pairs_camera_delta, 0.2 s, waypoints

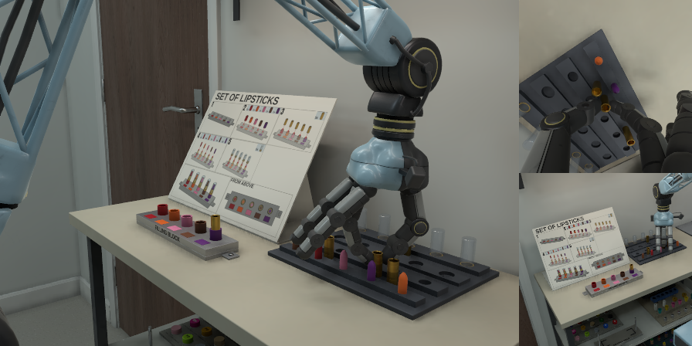R 181 120 773, -8 98 20, -99 -6 -10, 9, tips 0 -18 175, 30 119 162, 0 15 177, -30 119 162. Camera 327, 0 -98 -21

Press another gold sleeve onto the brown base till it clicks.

position x=-8 y=-30 z=+1 rotation rx=+0.0 ry=+0.0 rz=+0.2 grip=-9 thumb thumb_x=+0 thumb_y=+32 thumb_z=-18 index index_x=+0 index_y=-12 index_z=+8 middle middle_x=+0 middle_y=-48 middle_z=-33 ring ring_x=+0 ring_y=-12 ring_z=+8
